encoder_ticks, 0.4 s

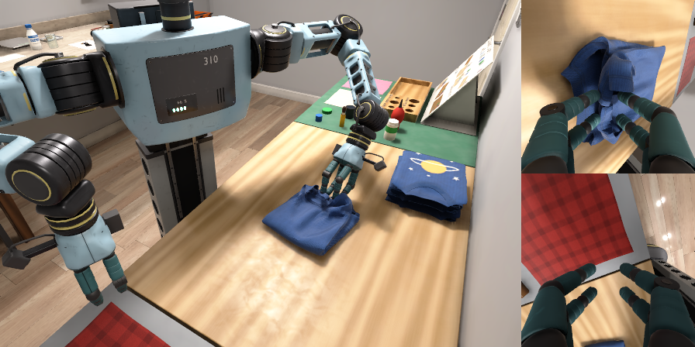R joints 108 81 -109 129 -88 88 44, 366 -297 141, 0 0 -100, -100 -6 0, 30, tips 18 -23 131, 19 23 131, -19 24 131, -19 -23 131. L joints 81 100 -111 128 -69 44 -68, 328 257 47, 14 -60 -79, 18 -76 62, 22, tips 18 20 130, 19 -18 130, -19 -18 130, -19 19 130. Torso joints 690. Base. Camera 771 -265 584, -68 45 -58, 55 83 0
3281,2970,813,3516,1049,3047,2547,30,18,-23,131,19,23,131,-19,24,131,-19,-23,131,2969,3183,789,3503,1264,2550,1270,22,18,20,130,19,-18,130,-19,-18,130,-19,19,130,690,0,0,2048

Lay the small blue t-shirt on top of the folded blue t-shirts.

3281,2970,813,3516,1049,3047,2547,30,18,-23,132,19,23,131,-19,24,131,-19,-24,131,2964,3177,860,3550,1072,2672,1474,25,18,23,131,19,-23,131,-19,-23,131,-19,23,131,690,0,0,2048
